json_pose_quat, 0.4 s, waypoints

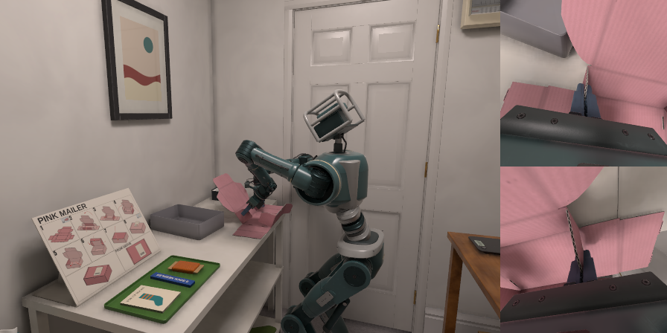R 503 -181 48, -16 -3 -99, 19 -98 0, 2. L 488 51 66, 64 12 -76, 19 -98 0, 2. Base. Camera -338 1396 574, 50 -85 -17, -86 -50 -1
{"right": {"position": [0.503, -0.181, 0.048], "rotation": [0.007, 0.992, 0.095, -0.081], "gripper": 0.002}, "left": {"position": [0.488, 0.051, 0.066], "rotation": [0.032, -0.934, -0.089, -0.343], "gripper": 0.002}, "base": [0.000, 0.000, 0.000]}

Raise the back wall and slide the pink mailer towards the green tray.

{"right": {"rotation": [0.010, 0.992, 0.094, -0.079], "gripper": 0.000}, "left": {"position": [0.488, 0.052, 0.066], "rotation": [0.034, -0.934, -0.091, -0.344], "gripper": 0.000}, "base": [-0.022, 0.055, 0.089]}
